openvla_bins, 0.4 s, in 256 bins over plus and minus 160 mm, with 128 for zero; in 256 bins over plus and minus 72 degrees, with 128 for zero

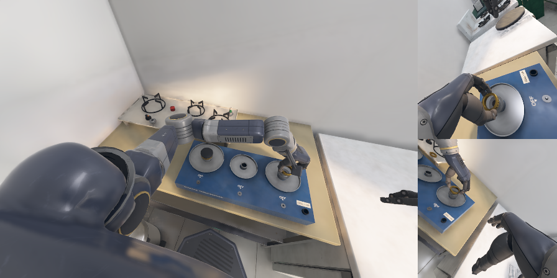R 466 205 330, 0 64 77, 14 -76 64, 96, tips 15 -12 123, 21 106 124, 4 106 125, -13 107 122, -28 104 102. L 305 115 535, 3 64 77, -100 7 -2, 38, tips 15 -19 124, 24 -71 126, 6 -72 125, -10 -43 56, -22 -42 51. Base. Head 28 50. Camera 611, 0 -64 -77

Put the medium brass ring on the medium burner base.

128 128 128 128 128 128 255 128 128 128 128 128 128 128 128 128 128 128 128 128 128 128 128 135 136 128 128 128 63 128 128 128 128 128 128 128 128 128 128 128 128 128 128 128 128 128 128 128 128
